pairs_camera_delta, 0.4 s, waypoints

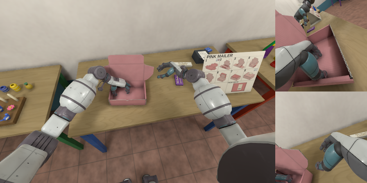R 161 -138 868, -81 26 53, 12 -81 58, 56, tips 21 20 153, 30 96 154, 6 96 154. L -125 9 894, 0 59 81, -96 22 -16, 66, tips 23 -19 153, 30 -108 154, 6 -104 154. Base. Head -9 54. Camera 1532, 0 -59 -81

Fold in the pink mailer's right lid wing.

R: position x=-14 y=-27 z=+24 rotation rx=-0.1 ry=+0.3 rz=-0.2 grip=+1 thumb thumb_x=+0 thumb_y=-1 thumb_z=+0 index index_x=+0 index_y=+1 index_z=+0 middle middle_x=+0 middle_y=+0 middle_z=+0 | L: position x=-5 y=+12 z=+13 rotation rx=-0.2 ry=+0.0 rz=+0.1 grip=+5 thumb thumb_x=-1 thumb_y=+6 thumb_z=+0 index index_x=+0 index_y=+4 index_z=+0 middle middle_x=+0 middle_y=+0 middle_z=+1 | base forward=+0 left=+0 turn_left=+0.0
